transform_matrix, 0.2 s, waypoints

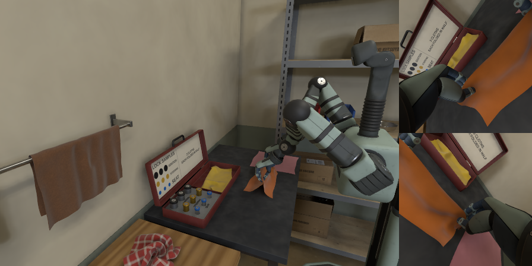R 426 -151 72, 1 0 -100, 100 1 1, 0, tips 17 38 101, 17 51 105, 4 36 104, -11 38 102. L 432 29 70, 0 1 -100, -100 0 0, 0, tips 15 -32 103, 17 -44 104, 6 -41 106, -11 -38 102. Base. Camera 268 1049 616, 41 -86 -30, -90 -43 -2
right matrix: -0.008 1.000 0.012 0.426 1.000 0.008 0.005 -0.151 0.005 0.012 -1.000 0.072; gripper: 0.000; thumb: 0.017 0.038 0.101; index: 0.017 0.051 0.105; middle: 0.004 0.036 0.104; ring: -0.011 0.038 0.102
left matrix: 0.003 -1.000 0.003 0.432 -1.000 -0.003 0.008 0.029 -0.008 -0.003 -1.000 0.070; gripper: 0.000; thumb: 0.015 -0.032 0.103; index: 0.017 -0.044 0.104; middle: 0.006 -0.041 0.106; ring: -0.011 -0.038 0.102
base: 0.000 0.000 0.000

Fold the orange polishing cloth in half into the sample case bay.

right matrix: -0.008 1.000 0.012 0.426 1.000 0.008 0.005 -0.150 0.005 0.012 -1.000 0.078; thumb: 0.016 0.055 0.092; index: 0.017 0.039 0.100; middle: 0.004 0.030 0.101
left matrix: 0.004 -1.000 0.003 0.431 -1.000 -0.004 0.007 0.028 -0.007 -0.003 -1.000 0.077; thumb: 0.015 -0.049 0.096; index: 0.017 -0.034 0.100; middle: 0.004 -0.033 0.102
